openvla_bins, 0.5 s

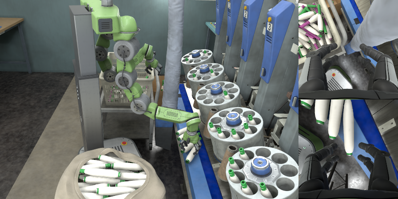R 256 308 1518, 6 78 63, 86 28 -43, 52, tips 18 -34 146, 18 34 147, -18 34 147, -18 -34 147. L 44 -214 1873, 24 48 84, 92 16 -36, 55, tips 18 36 146, 18 -35 147, -18 -35 147, -18 35 147. Base. Camera 1566, 3 -86 -50

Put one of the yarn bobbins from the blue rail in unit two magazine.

128 128 128 128 128 128 105 128 128 128 128 128 128 128 128 128 128 128 128 123 139 71 91 187 143 111 128 128 128 128 128 128 128 128 128 128 128 128 128 128 128
